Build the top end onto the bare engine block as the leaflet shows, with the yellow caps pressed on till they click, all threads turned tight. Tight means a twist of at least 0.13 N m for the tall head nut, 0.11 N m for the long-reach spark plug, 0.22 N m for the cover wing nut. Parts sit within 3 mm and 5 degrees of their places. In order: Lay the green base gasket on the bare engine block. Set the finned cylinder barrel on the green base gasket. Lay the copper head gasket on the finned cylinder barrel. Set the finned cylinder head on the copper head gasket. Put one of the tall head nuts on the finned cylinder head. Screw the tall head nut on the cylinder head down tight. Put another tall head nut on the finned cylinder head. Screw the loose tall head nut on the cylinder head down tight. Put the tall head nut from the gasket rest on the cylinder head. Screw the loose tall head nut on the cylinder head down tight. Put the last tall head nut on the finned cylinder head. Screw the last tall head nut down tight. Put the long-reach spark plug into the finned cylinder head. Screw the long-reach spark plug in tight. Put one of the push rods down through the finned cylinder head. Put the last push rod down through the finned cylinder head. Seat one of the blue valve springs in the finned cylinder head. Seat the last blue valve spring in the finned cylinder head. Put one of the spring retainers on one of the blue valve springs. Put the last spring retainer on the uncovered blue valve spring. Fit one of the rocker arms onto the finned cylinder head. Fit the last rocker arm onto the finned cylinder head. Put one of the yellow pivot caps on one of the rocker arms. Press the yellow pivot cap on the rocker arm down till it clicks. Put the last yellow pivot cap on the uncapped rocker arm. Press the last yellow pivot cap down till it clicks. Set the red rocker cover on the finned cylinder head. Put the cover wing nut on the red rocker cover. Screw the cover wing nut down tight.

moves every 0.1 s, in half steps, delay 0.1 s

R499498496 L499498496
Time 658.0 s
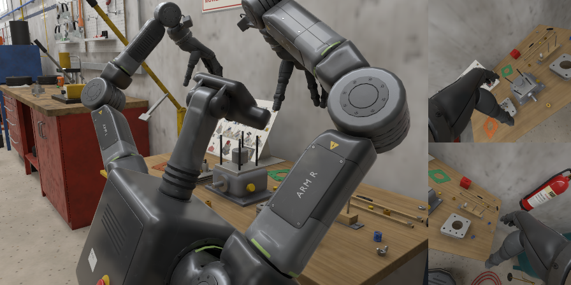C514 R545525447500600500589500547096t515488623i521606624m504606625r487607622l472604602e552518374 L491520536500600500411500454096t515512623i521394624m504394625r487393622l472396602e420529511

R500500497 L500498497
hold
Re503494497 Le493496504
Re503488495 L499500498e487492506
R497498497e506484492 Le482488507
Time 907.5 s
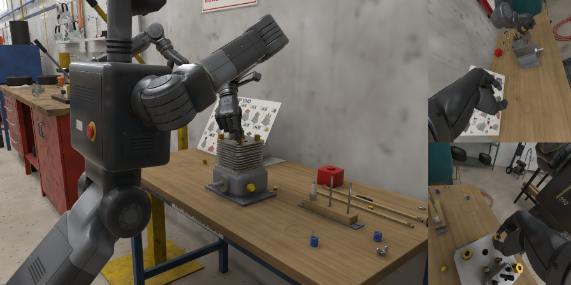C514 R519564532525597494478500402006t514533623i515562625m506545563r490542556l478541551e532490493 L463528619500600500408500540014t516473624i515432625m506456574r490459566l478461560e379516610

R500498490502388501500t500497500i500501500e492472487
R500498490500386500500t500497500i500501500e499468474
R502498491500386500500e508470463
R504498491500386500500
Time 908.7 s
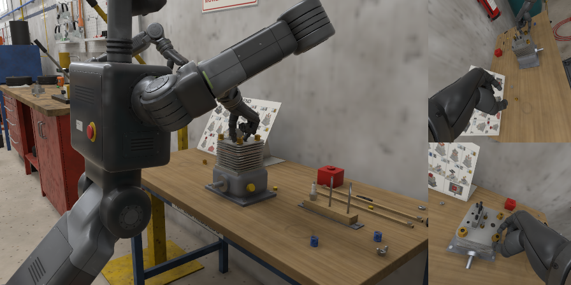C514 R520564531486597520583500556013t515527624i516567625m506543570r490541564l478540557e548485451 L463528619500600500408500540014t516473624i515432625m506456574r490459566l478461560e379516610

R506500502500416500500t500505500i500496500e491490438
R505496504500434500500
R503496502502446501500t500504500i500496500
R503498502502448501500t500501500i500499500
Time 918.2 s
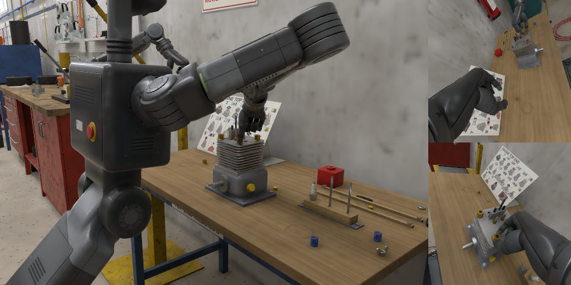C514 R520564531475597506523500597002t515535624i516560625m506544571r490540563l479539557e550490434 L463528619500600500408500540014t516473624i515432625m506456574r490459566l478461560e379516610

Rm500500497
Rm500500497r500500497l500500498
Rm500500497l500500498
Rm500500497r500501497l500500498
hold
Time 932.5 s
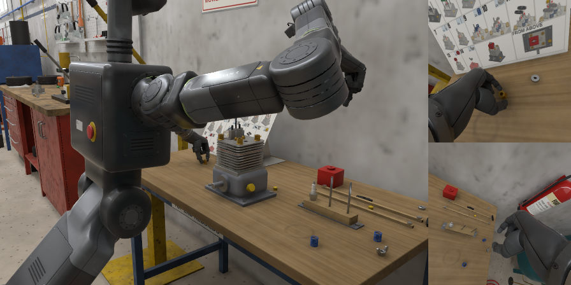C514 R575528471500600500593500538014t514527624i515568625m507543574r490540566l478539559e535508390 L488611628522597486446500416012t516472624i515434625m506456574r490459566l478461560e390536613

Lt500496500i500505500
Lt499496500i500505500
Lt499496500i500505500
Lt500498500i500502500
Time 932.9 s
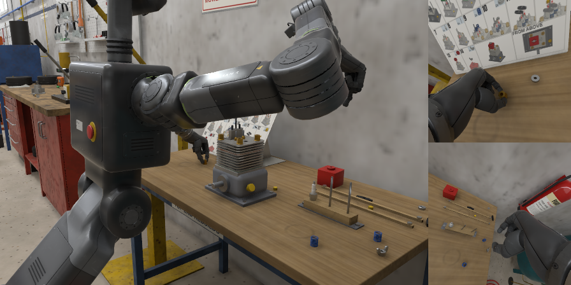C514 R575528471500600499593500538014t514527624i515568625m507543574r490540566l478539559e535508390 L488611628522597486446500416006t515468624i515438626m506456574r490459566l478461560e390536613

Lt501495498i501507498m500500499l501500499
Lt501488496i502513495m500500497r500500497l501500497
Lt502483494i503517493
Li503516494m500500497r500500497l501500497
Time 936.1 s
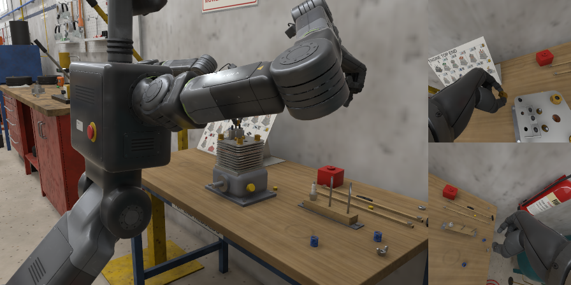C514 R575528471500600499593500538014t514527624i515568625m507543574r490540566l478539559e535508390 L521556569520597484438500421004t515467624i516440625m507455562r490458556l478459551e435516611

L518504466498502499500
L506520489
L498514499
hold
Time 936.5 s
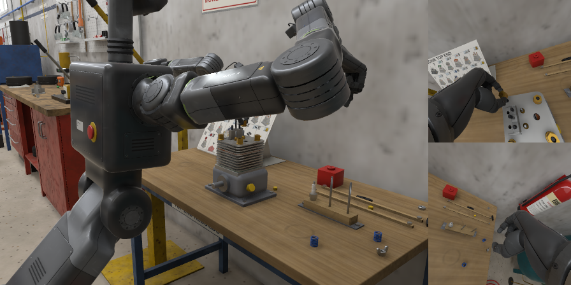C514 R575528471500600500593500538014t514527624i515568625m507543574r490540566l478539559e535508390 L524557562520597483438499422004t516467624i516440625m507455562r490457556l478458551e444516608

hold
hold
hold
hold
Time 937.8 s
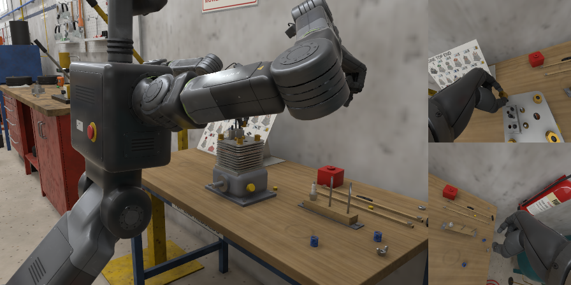C514 R575528471500600500593500538014t514527624i515568625m507543574r490540566l478539559e535508390 L524557562520597483437499422004t516467624i516440625m507455562r490457556l478458551e444516608

L492518497
L496512499
L497508500
L497510500
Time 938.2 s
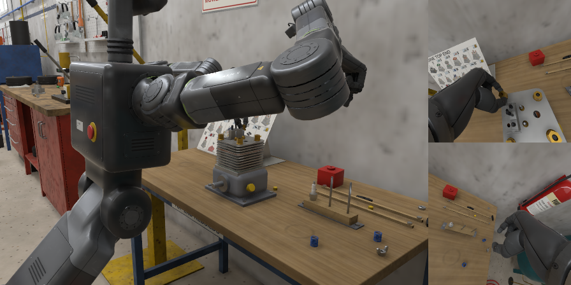C514 R575528471500600500593500538014t514527624i515568625m507543574r490540566l478539559e535508390 L524560562520597485437500422004t516467624i516440625m507455562r490457556l478458551e444518608

L497514500
L497518500
L497512500
hold
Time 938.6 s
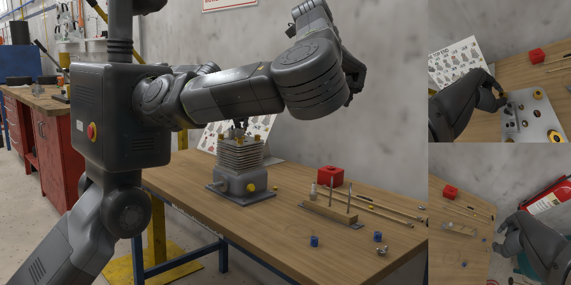C514 R575528471500600500593500538014t514527624i515568625m507543574r490540566l478539559e535508390 L524563562520597484437500422004t516467624i516440625m507455562r490457556l478458551e444520608

hold
L500500503500544500500t502486496i502513496e460498517
L504500505500586500500t501488497i501511497
L504500505500602500500t502490497i501510497e427500528
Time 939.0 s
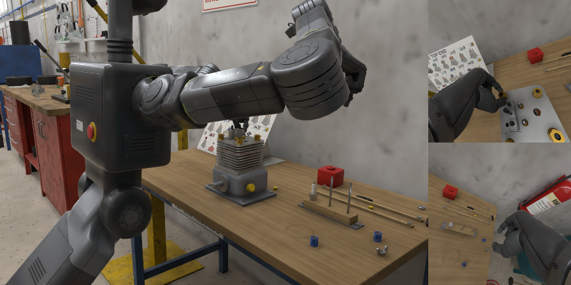C514 R575528471500600500593500538014t514527624i515568625m507543574r490540566l478539559e535508390 L524564561518597483430500429004t516467624i516440625m507455562r490457556l478458551e441520609

L503502502498596499500t501491497i501508497
L504500501498590499500t499494498i500505498m500500501
L504500501498586499500t498495499i500504499m500501502r500500502l501501501
L504500501498586499500t499492498i501507498m500501503l501501502
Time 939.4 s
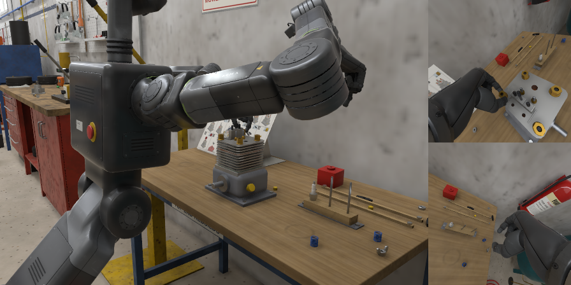C514 R575528471500600500593500538014t514527624i515568625m507543574r490540566l478539559e535508390 L524564562503597475401500488005t518467624i516440625m507455563r490457556l478458551e431521613

L506498499500588500500t499487496i502511496m500500501l501501501e540548487
L504500498500596500500i502512496r500500499e565572474
L504500498500604500500t499488496i502510497m500499499l500500499
L504500495497612500500i502511497m500500499
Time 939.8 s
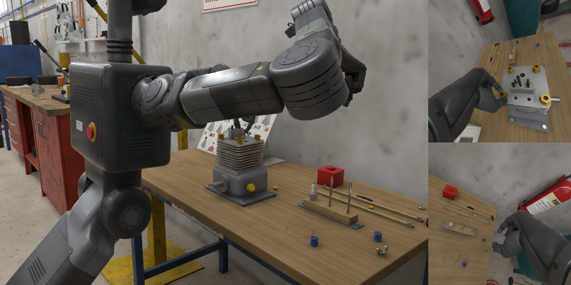C514 R575528471500600500593500538014t514527624i515568625m507543574r490540566l478539559e535508390 L525564562488597478412500548004t518467624i516440625m507455564r490457557l478459552e438530610

L502500494498608499500t499488496m500500499r500499499l500499499
L499498494498570499500t498488496
hold
L497498500502504501500t498489497i501509497
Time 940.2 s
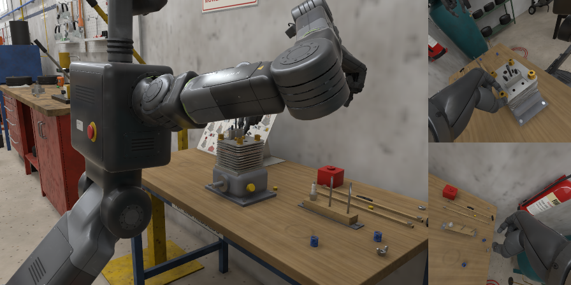C514 R575528471500600500593500538014t514527624i515568625m507543574r490540566l478539559e535508390 L525564561477597489461501592005t518468624i516441625m507455563r490457556l478458551e455533601

Lt498490497i501508497
Lt498491498
Li501507498m500500499
Lt498489497i501509497
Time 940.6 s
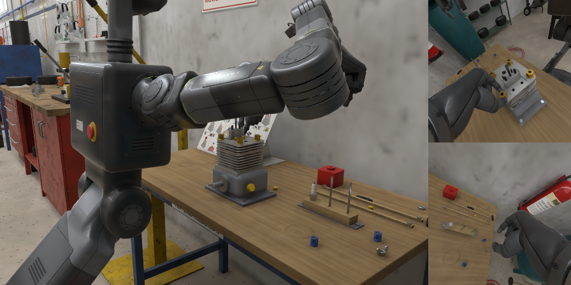C514 R575528471500600499593500538014t514527624i515568625m507543574r490540566l478539559e535508390 L525564561477597490463501593005t517468624i516440625m507455563r490457556l478458551e456533600

Lt498488496i501510497
Lt498490497i501508497
Lt499496499i501504499
L497498500t500501500i501500500
L496496502500474500500t500501500i500499500
L492496507500432500500t500502500i500498500
L490496507500402500500t500502500i499498500
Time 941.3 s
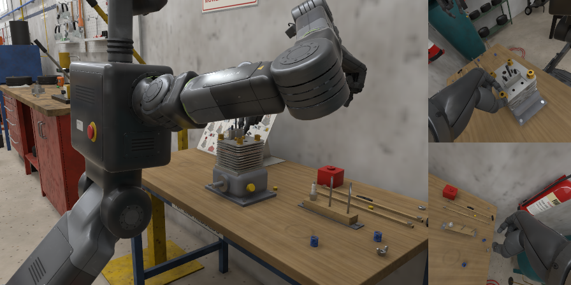C514 R575528471500600500593500538014t514527624i515568625m507543574r490540566l478539559e535508390 L525564561477597489458500591007t517469625i516439625m507455562r490457556l478458551e454533601

L488496506500392500500t499500500m500501503r500501502l500501502e401490549
L490496503498396499500t498495499i500504499m499501512r500503510l501503508e417478538
L492498501500402497500t499488497i501511497m499501509r500502507l501502506
L496498499498418499500t501483495i503517495m500500502r500500502l501500502
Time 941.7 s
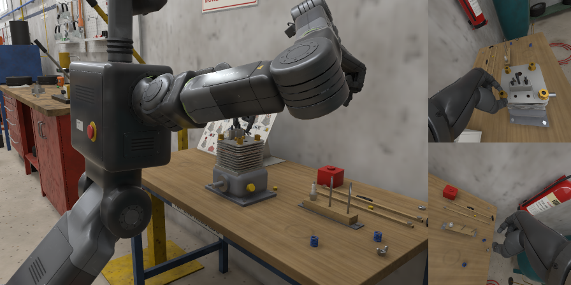C514 R575528471500600500593500538014t514527624i515568625m507543574r490540566l478539559e535508390 L524563562489597477409500542008t516469624i515436626m507457566r490459559l478460554e436532611

L496498499498452499500t502484495i503517494r500500497l501499498
L498500499500492500500t503486495i503515495m500500497r500500497
L500500500500538500500t503490497i501509497m500500497r500500497l500500498
L503500500500574500500t503494498i500506498m500500497l500500498
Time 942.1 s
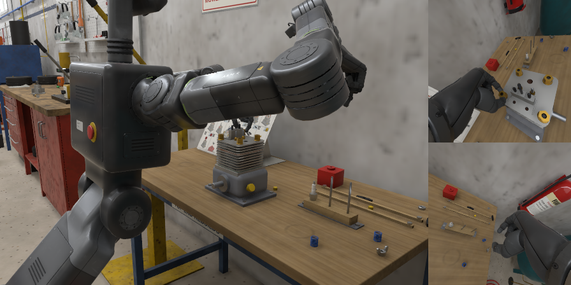C514 R575528471500600500593500538014t514527624i515568625m507543574r490540566l478539559e535508390 L524564562499597475400501507003t514466624i516440625m507456569r490459561l479460555e431529613

L503500500499594502500t502494499m500500497r500499497l500500498
L502500497500598500500t501493498i501507498m500500497l500499498
L501500496500600500500t500494498i501507498m500499498r500499498l500499498
L501500496500602500500
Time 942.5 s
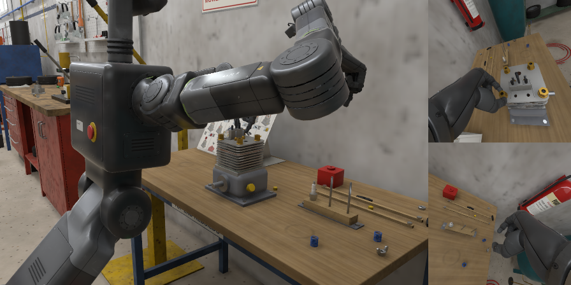C514 R575528471500600499593500538014t514527624i515568625m507543574r490540566l478539559e535508390 L524564562484597479420500560004t516467624i515439625m507456565r490458558l479459553e441533609

L498500496500602500500t500492498i501509498m500499499r500499499e597488440
L498498496500594497500t501490497i502510497
L497498498501562498500t501488497i502512496r499499499
Lt501490498i502510497
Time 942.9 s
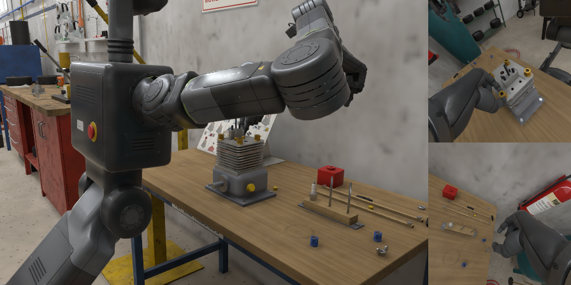C514 R575528471500600500593500538014t514527624i515568625m507543574r490540566l478539559e535508390 L525564561475597493477501597005t516467624i515439625m507455563r490457557l478459552e460532598

Lt501488497i501511497
L495500504500500500500t501490497i501509497l500499499
Lt502489496i502511496
Lt502490497i502512496
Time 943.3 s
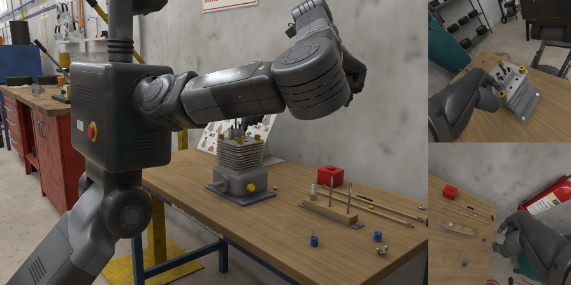C514 R575528471500600499593500538014t514527624i515568625m507543574r490540566l478539559e535508390 L525564561475597497489501599004t515466624i515439625m507455563r489457556l478458551e463531595

L496498499t501495499i501506499
Lt499500500i500500501l500501501
L496496502500476500500t500501500i500499500
L495498504501436498500t500501500i500498500e440508547
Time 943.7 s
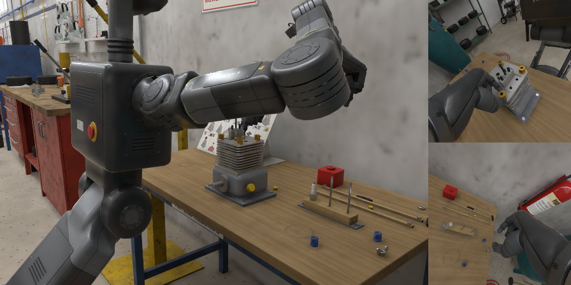C514 R575528471500600500593500538014t514527624i515568625m507543574r490540566l478539559e535508390 L525564561474597496488501599006t515467624i515437626m507455563r489457556l478458551e463531595

L494498508501406498500t501502500i500498500
L492498507500394500500t500502500i499497500
L494498505498392499500t500503500i500497500
R498498499 L493498502498394499500i500498499e410482543
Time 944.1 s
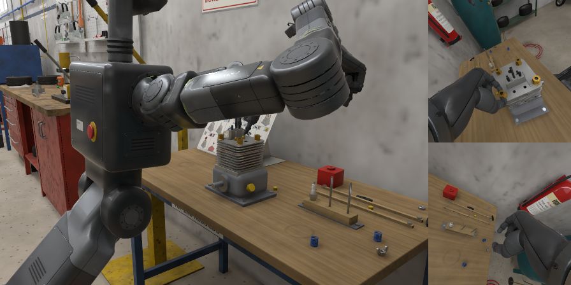C514 R575528471500600500593500538014t514527624i515568625m507543574r490540566l478539559e535508390 L524564562481597483431499573010t515470624i515434626m507455563r489457556l477459551e448533606

L494496501500398497500t500502500m500500501r500501501
L493496500498404499500t500502500m500501505r501502503l500500503
L493496500498408499500m500502507r501503504l501502505e471490508
L494498498500408500500i500501500m500501507r500501506l501501503e498524499
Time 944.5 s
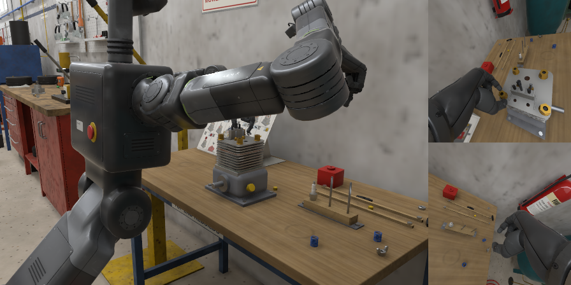C514 R575528471500600500593500538014t514527624i515568625m507543574r490540566l478539559e535508390 L524564562497597475401500512013t515472624i515433625m507456566r490459558l477459553e432529612

L494498498500402500500t500499500i500500501m500500507r500501507l501502505
L496498499500398500500t500496500i500504500l501501504
L496496499500396500500i500505500r500500503
L498498499501426498500t500496500i500506500
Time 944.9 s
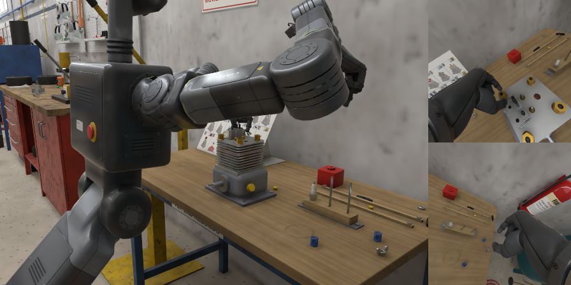C514 R575528471500600499593500538014t514527624i515568625m507543574r490540566l478539559e535508390 L524564561514597478415500447010t515470624i515434625m507457574r490460565l479461559e435531611

L499500502t499500500i500501500
L499502504500526503500t500494498i501506498m500500499r500500499l500500499
L499502504500576503500t501488496i502511496m500500497r500500497l500500498
L500500507500600500500t502483495i503515495l501500497e436498522
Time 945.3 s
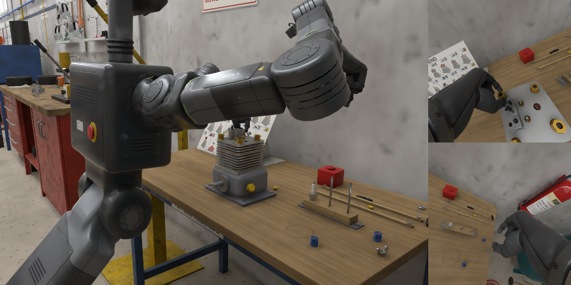C514 R575528470500600500593500538014t514527624i515568625m507543574r490540566l478539559e535508390 L524564561515597480420500440005t515468624i516439625m507457574r490460565l479461559e441531609

L501498506498600499500m500500497r500500497
L502498504498596499500t500486496m500500497r500500497l501499497
L503498502498592499500i501515495m500500497r500500497
L503498502498592499500m500500497r500500497l500500498
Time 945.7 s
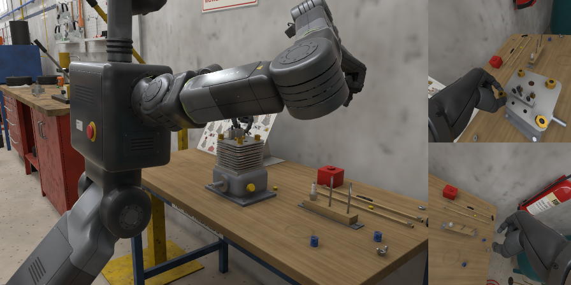C514 R575528471500600500593500538014t514527624i515568625m507543574r490540566l478539559e534508390 L524564562499597475400500503003t517466624i517439625m507456570r490460561l479461555e432532612

L504498501498598499500m500500497r500500497l500500498
L504498501498604499500
L503498500498610499500t499486495m500500497r500499498l500499498
L501498498500616500500e606490445
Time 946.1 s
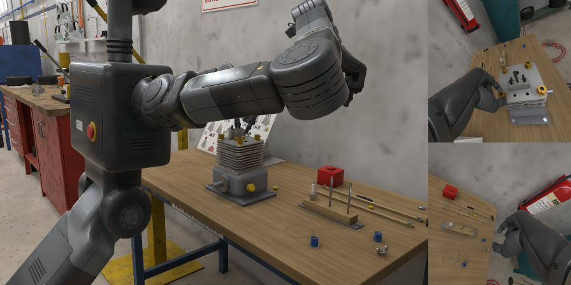C514 R575528471500600500593500538014t514527624i515568625m507543574r490540566l478539559e534508390 L524564561483597481425500566003t517466624i516439625m507456567r490460558l479460553e441535609

L501498498498604499500m500500497r500499498e596476445
L500498500498562499500
Lm500499498r499499499l500499499
hold
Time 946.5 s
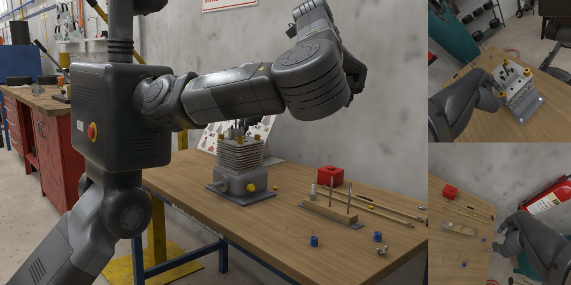C514 R575528471500600500593500538014t514527624i515568625m507543574r490540566l478539559e535508390 L524564561476597492472501596003t517466624i515439625m507456563r490459557l479460552e457532599

hold
L499496502t499489496i502513495r500499500
L499496502500494500500t500495499i501506499
L498496503500458500500t500501500i500499500r500501500
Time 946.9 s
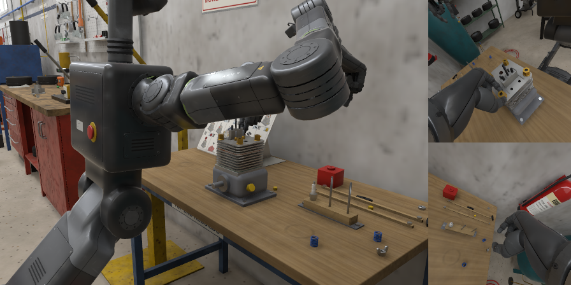C514 R575528471500600500593500538014t514527624i515568625m507543574r490540566l478539559e535508390 L524564561476597492472500596004t516466624i515439625m507455563r490458556l478459551e458532599

L497496508500420500500t500501500r500501500
L494496508500398500500t500501500i500498500e404500555
L492496504498396499500t500502500i500498500e404486548
L492496501498398499500t500503500i500498500
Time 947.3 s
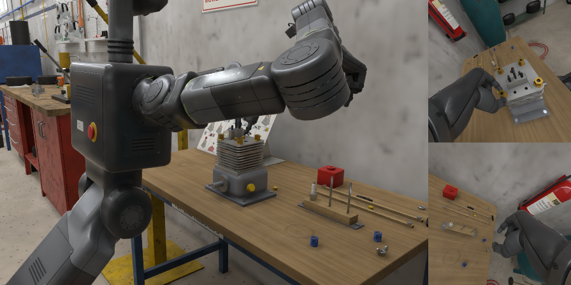C514 R575528471500600500593500538014t514527624i515568625m507543574r490540566l478539559e535508390 L524564562482597482426499567007t516468624i515435626m507455562r490459556l478459551e446533607

L493498500498404499500
L494498498498406499500t500502500m500501501r500500501l500501501
L494498498500410500500t500502500m500501506r500501504l500501504e481504506
L496496499500410500500m499500507r500502504l500501503e505530496
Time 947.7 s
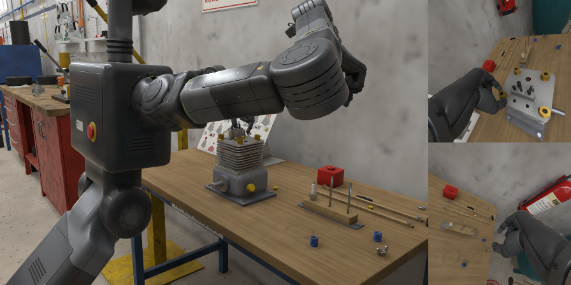C514 R575528471500600500593500538014t514527624i515568625m507543574r490540566l478539559e535508390 L524564562500597475400500499011t516471624i515434626m507456564r490459558l478460552e431529613

L494498501500404500500t500502501m499499507r500501506l501501506
L496498499501398498500t499497501i500505500m499500507r500500506l501501506
L497498498500394500500i500506500r500499505
L497498498500406500500t500497500i500504500
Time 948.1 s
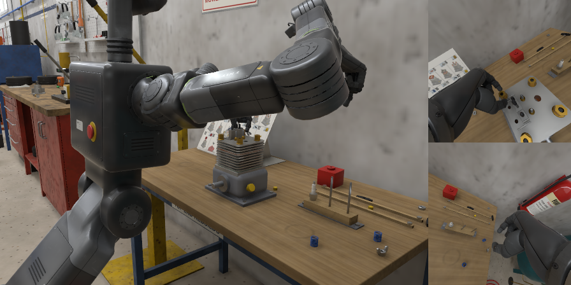C514 R575528471500600500593500538014t514527624i515568625m507543574r490540566l478539559e535508390 L524564561515597479418501443010t515471625i515436626m506456573r490460565l479461559e436532611

L497498500500440500500t501493498i501506498l500500499
L498502503502490501500t501487496i502512496m500500497r500500497l500500497
L499502504500552503500t501484495i502515495l501500497
L499500504500592503500t501483494i502515495m500500497r500500497l501499497e425500534
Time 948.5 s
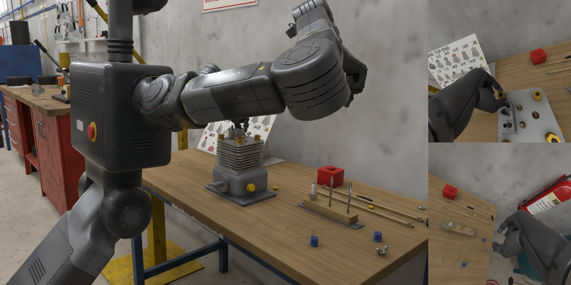C514 R575528470500600500593500538014t514527624i515568625m507543574r490540566l478539559e535508390 L524564561520597484437501422004t515467624i516440625m506456573r490460564l479461558e446532607

L501500506500604500500m500500497r500500497e424492531
L501500506500602500500t501484495m500500497l500500498
L502500504498596499500t500485495m500500497r500500497l500500498
L502500504498594499500t499486495i502514495m500500497r500500497l500500498
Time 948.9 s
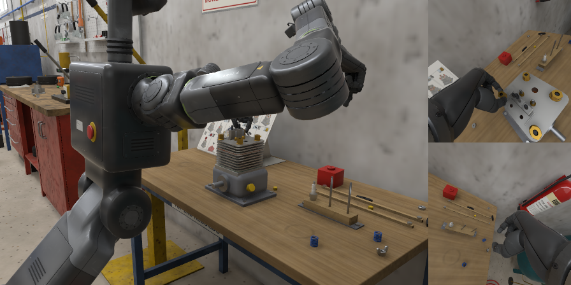C514 R575528471500600500593500538014t514527624i515568625m507543574r490540566l478539559e535508390 L524564561504597475402500481003t516466624i516440625m506456569r490460561l479460555e433531612

L502500504498594499500t499487496i502513496m500500497l500499498
L503500502500596500500t499488496i502512496m500500497r500499497l500499498
L503500502500600500500t499489497m500500497l500499498
L503500500500606500500t499490497i502511496m500500497
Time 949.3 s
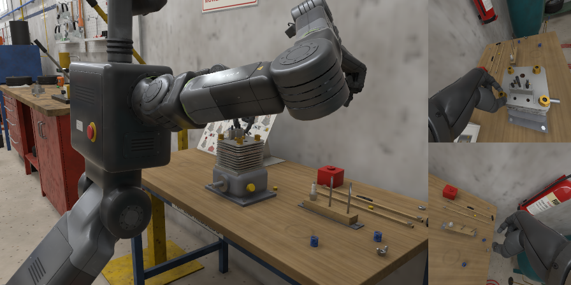C514 R575528470500600500593500538014t514527624i515568625m507543574r490540566l478539559e535508390 L524564561489597478411500545004t516466624i516440625m506456566r490459558l479459552e436534611

L503500500497614500500t498490497m500499498r499499499l500499499e601496448
L500500500497588500500i501510497
Lt498489497i502512496r500498499
L498500503500512500500t498487496i502514496
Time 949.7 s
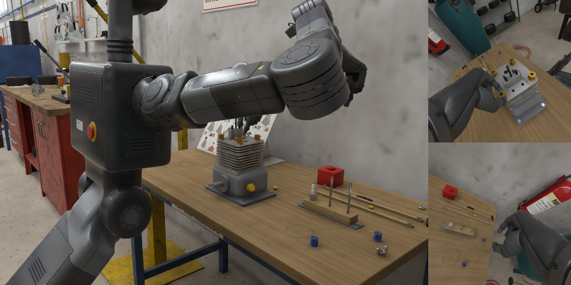C514 R575528471500600500593500538014t514527624i515568625m507543574r490540566l478539559e534508390 L524564561477597488456501590004t516466624i515439625m506455563r490458556l478458551e453534603

Li502514495
L499500502t499489496
Lt499493498i501509498
L499498502t500498500i501502500
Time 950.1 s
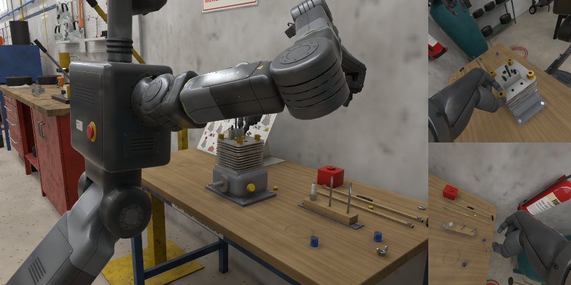C514 R575528471500600500593500538014t514527624i515568625m507543574r490540566l478539559e535508390 L524564561477597488458501591004t516466624i515439625m506455563r490457556l478458551e454534602

L498496503500488500500t500501500i500499500
L496498505502450501500i500498500
L495498506500414500500t500502500i500498500
L492498504500398500500t500502500i500498500e408494546
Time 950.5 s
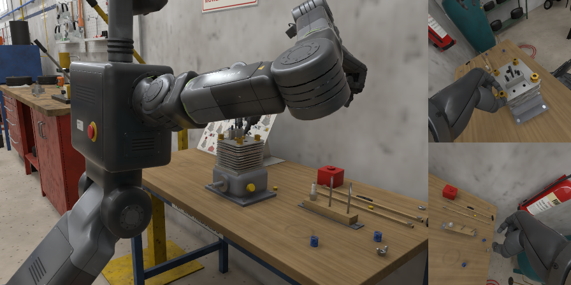C514 R575528471500600500593500538014t514527624i515568625m507543574r490540566l478539559e535508390 L525564562479597485439500579007t516468624i516436626m506455563r490457556l478458551e450534604

L492496501498396499500t499500500i500502500m500501511r500503510l501503509e417482538
L493496500498404499500t500492498i501509498m500502510r500503509l501503508
L494498498498410499500t500486496i502515495m500501505r500501504l500501504
L496498499498434499500t501483495i502517494m500500497r500500497l500500498e480498507
